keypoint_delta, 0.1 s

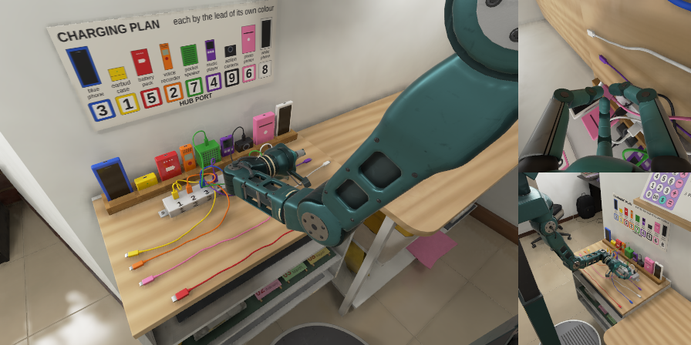R 102 525 648, 39 52 76, -82 57 3, 12, tips 0 -11 149, 14 8 151, -13 8 151. Base. Camera 592, 1 67 74, 100 -1 0

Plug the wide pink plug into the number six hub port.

R493517505485499506504484507t500500500i494496497m506497497 B500500500
